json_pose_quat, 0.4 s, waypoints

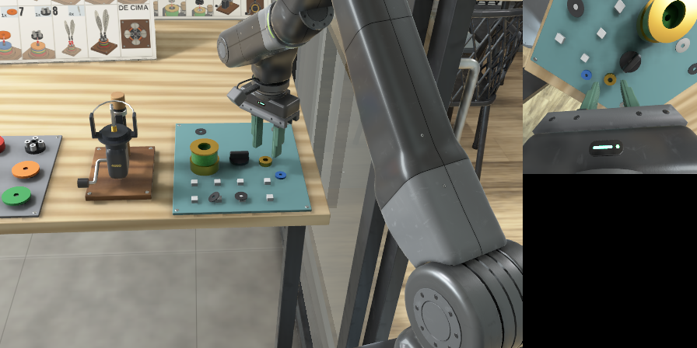R 659 48 44, 0 0 -100, 83 56 0, 38. Base. Camera -300 379 734, 76 -25 -60, -29 -96 4
{"arm": {"position": [0.659, 0.048, 0.044], "rotation": [0.001, -0.472, -0.882, 0.001], "gripper": 0.038}, "base": [0.000, 0.000, 0.000]}

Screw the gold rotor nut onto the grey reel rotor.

{"arm": {"position": [0.659, 0.049, 0.016], "rotation": [0.000, -0.472, -0.881, 0.001], "gripper": 0.039}}
